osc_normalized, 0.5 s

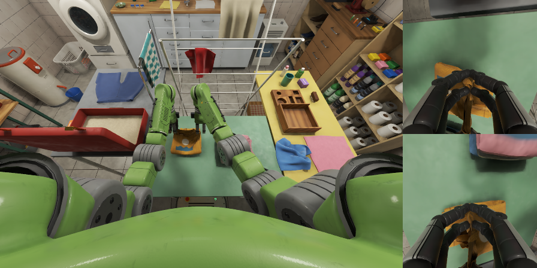R 495 4 895, -25 0 -97, -97 0 25, 0, tips 19 -5 147, 18 5 147, -18 10 146, -18 -7 144. L 496 170 895, -25 0 -97, 97 -1 -25, 0, tips 18 4 147, 18 -5 147, -18 -7 145, -18 9 144. Base. Head 0 62. Camera 98 1 1603, 47 0 -88, 0 -100 0

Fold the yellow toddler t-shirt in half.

[0.103, 0.001, -0.143, -0.004, 0.007, -0.001, 1.00, 0.000, 0.000, 0.000, 0.000, 0.000, 0.000, 0.000, 0.000, 0.000, 0.000, 0.000, 0.000, 0.104, 0.001, -0.146, 0.000, 0.021, 0.000, 1.00, 0.000, 0.000, 0.000, 0.000, 0.000, 0.000, 0.000, 0.000, 0.000, 0.000, 0.000, 0.000, 0.000, 0.000, 0.000, 0.000, 0.000]
